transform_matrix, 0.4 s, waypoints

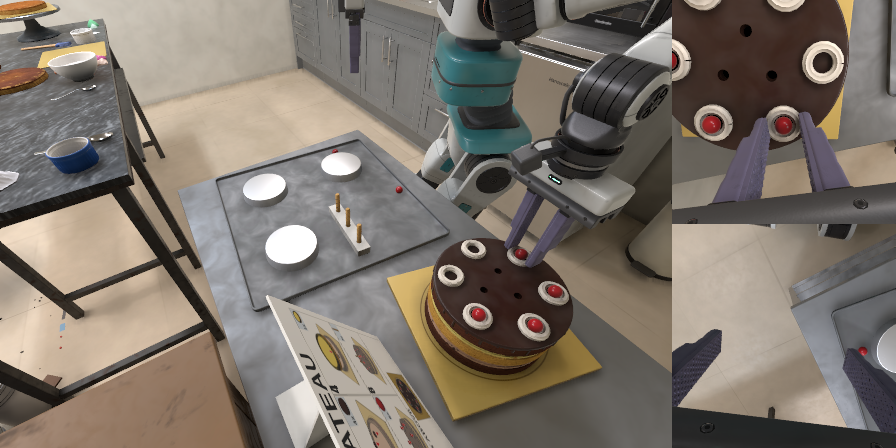R 373 -15 218, 0 0 -100, 0 100 0, 128. L 72 629 135, 0 0 -100, 50 -87 0, 32. Base. Camera 332 985 545, 9 -70 -71, -100 -8 -5
right matrix: -1.000 0.000 0.000 0.373 0.000 1.000 0.000 -0.015 0.000 0.000 -1.000 0.218; gripper: 0.128
left matrix: 0.866 0.499 0.001 0.072 0.499 -0.866 -0.003 0.629 -0.001 0.003 -1.000 0.135; gripper: 0.032
base: 0.000 0.000 0.000

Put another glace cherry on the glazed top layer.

right matrix: -1.000 0.000 0.000 0.372 0.000 1.000 0.000 -0.015 0.000 0.000 -1.000 0.218
left matrix: 0.867 0.499 0.001 0.080 0.499 -0.867 -0.004 0.617 -0.001 0.004 -1.000 0.160; gripper: 0.038
